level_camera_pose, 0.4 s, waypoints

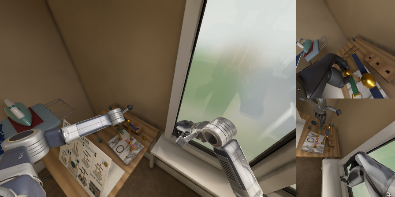R 150 490 294, 0 100 0, -35 0 94, 11, tips 15 29 124, 15 65 125, 6 43 74, -10 40 66, -22 39 60. L -205 609 462, 8 99 8, 72 0 -69, 18, tips 15 -30 124, 24 -63 125, 6 -63 125, -10 -41 58, -21 -40 53. Base. Head 4 39. Camera 1543, 0 63 77, 100 0 0
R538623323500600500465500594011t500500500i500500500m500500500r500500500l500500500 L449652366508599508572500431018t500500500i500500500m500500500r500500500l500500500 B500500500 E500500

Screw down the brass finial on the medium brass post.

Ri500499500m500500499l501500499 L449652365513599500503500400003t501484496i498509497m500507497r500500499l500499499
